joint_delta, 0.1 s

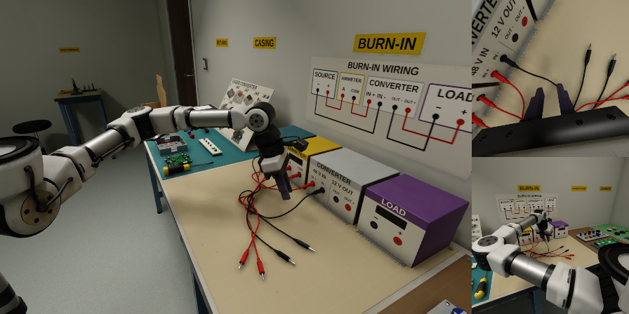R joints -36 95 83 98 84 75 -2, 784 -192 79, 17 -31 -93, -87 -49 0, 26. Torso joints 578. Base. Camera 307 -539 466, 58 69 -43, 76 -65 -2

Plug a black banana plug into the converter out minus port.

R531488493533478506579500 B500500500
